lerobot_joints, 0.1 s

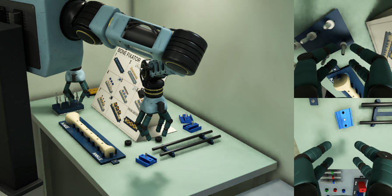R joints 42 83 -83 136 -125 68 -102, 274 -277 141, 0 0 -100, 95 -31 0, 43, tips 19 -29 131, 19 30 132, -19 29 131, -19 -29 131. L joints 75 54 -116 91 -101 53 -5, 437 299 68, -1 0 -100, 67 -75 0, 24, tips 18 20 131, 19 -20 131, -19 -20 131, -19 20 131. Torso joints 907. Base. Camera -747 -1120 795, 71 60 -37, 65 -76 0
{"right_j1.pos": 42.0, "right_j2.pos": 82.9, "right_j3.pos": -82.5, "right_j4.pos": 136.5, "right_j5.pos": -124.9, "right_j6.pos": 67.8, "right_j7.pos": -101.7, "right_grip.pos": 38, "right_thumb_x.pos": 18.9, "right_thumb_y.pos": -29.2, "right_thumb_z.pos": 131.2, "right_index_x.pos": 18.6, "right_index_y.pos": 29.6, "right_index_z.pos": 131.5, "right_middle_x.pos": -18.6, "right_middle_y.pos": 28.8, "right_middle_z.pos": 131.3, "right_ring_x.pos": -18.6, "right_ring_y.pos": -29.1, "right_ring_z.pos": 131.2, "left_j1.pos": 75.0, "left_j2.pos": 54.0, "left_j3.pos": -115.5, "left_j4.pos": 91.0, "left_j5.pos": -101.4, "left_j6.pos": 53.0, "left_j7.pos": -5.5, "left_grip.pos": 21, "left_thumb_x.pos": 18.5, "left_thumb_y.pos": 20.4, "left_thumb_z.pos": 131.1, "left_index_x.pos": 18.6, "left_index_y.pos": -19.5, "left_index_z.pos": 130.7, "left_middle_x.pos": -18.6, "left_middle_y.pos": -20.2, "left_middle_z.pos": 131.2, "left_ring_x.pos": -18.6, "left_ring_y.pos": 20.3, "left_ring_z.pos": 131.2, "t1.pos": 906.8, "forward.pos": 0.0, "left.pos": 0.0, "turn_left.pos": 0.0}

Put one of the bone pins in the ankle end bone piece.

{"right_j1.pos": 42.0, "right_j2.pos": 82.9, "right_j3.pos": -82.5, "right_j4.pos": 136.5, "right_j5.pos": -124.9, "right_j6.pos": 67.8, "right_j7.pos": -101.7, "right_grip.pos": 38, "right_thumb_x.pos": 18.9, "right_thumb_y.pos": -29.2, "right_thumb_z.pos": 131.2, "right_index_x.pos": 18.6, "right_index_y.pos": 29.5, "right_index_z.pos": 131.6, "right_middle_x.pos": -18.6, "right_middle_y.pos": 29.1, "right_middle_z.pos": 131.3, "right_ring_x.pos": -18.6, "right_ring_y.pos": -29.0, "right_ring_z.pos": 131.3, "left_j1.pos": 74.4, "left_j2.pos": 53.5, "left_j3.pos": -115.6, "left_j4.pos": 90.2, "left_j5.pos": -101.7, "left_j6.pos": 52.3, "left_j7.pos": -5.4, "left_grip.pos": 22, "left_thumb_x.pos": 18.5, "left_thumb_y.pos": 20.9, "left_thumb_z.pos": 131.0, "left_index_x.pos": 18.6, "left_index_y.pos": -20.1, "left_index_z.pos": 130.7, "left_middle_x.pos": -18.6, "left_middle_y.pos": -20.2, "left_middle_z.pos": 130.7, "left_ring_x.pos": -18.6, "left_ring_y.pos": 20.4, "left_ring_z.pos": 130.7, "t1.pos": 906.9, "forward.pos": 0.0, "left.pos": 0.0, "turn_left.pos": 0.0}
